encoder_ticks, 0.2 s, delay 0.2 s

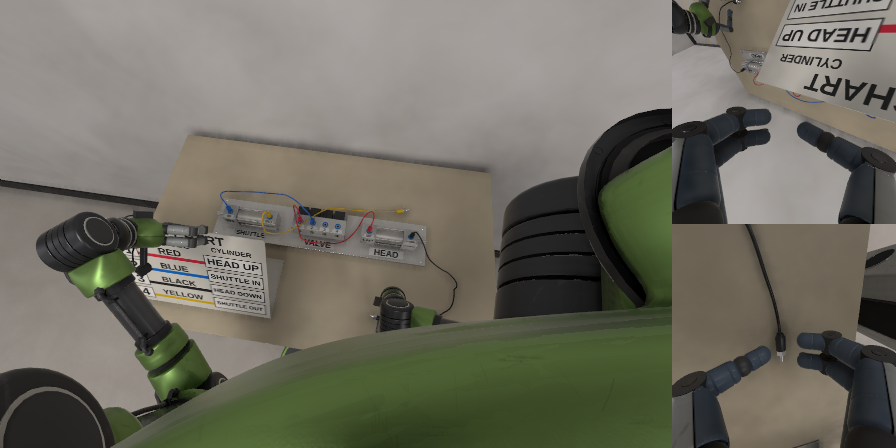R joints -54 -44 111 147 68 99, 144 -186 887, -15 9 -99, -83 52 17, 25, tips 0 -21 129, 12 21 131, -12 20 131. L joints 15 -6 131 18 -101 -124, 428 178 1180, 7 -72 -69, 62 57 -53, 25, tips 0 22 130, 12 -21 130, -12 -21 130. Torso joints 841. Base. Head -19 67. Camera 86 -19 1823, 38 -13 -92, -32 -95 0
1430,1543,3313,3725,2827,3176,25,0,-21,129,12,21,131,-12,20,131,2221,1978,3544,2248,902,633,25,0,22,130,12,-21,130,-12,-21,130,841,0,0,2048,1834,2806

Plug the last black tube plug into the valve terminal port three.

1410,1577,3249,3720,2823,3231,24,0,-22,130,12,20,131,-12,20,131,2221,1977,3544,2248,902,633,25,0,22,130,12,-20,130,-12,-21,130,841,0,0,2048,1834,2805
